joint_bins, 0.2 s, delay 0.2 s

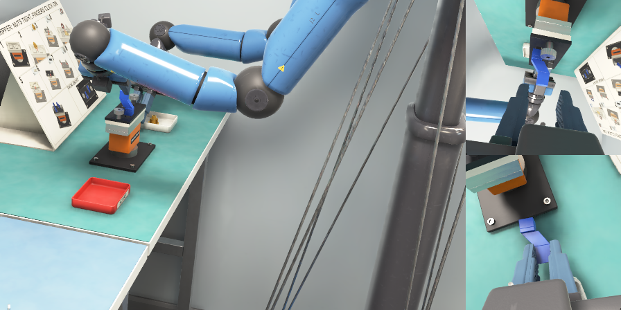R joints 6 20 67 35 -86 -88, 574 -143 906, 10 56 -82, 98 -17 0, 17. L joints 5 21 85 54 -103 100, 559 83 1058, 1 -79 -62, 100 1 0, 34. Torso joints 805. Base. Camera 120 1462 1541, 11 -91 -39, -98 -17 12

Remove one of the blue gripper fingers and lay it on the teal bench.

128 128 126 128 129 127 1 128 128 128 128 128 128 93 128 128 128 128
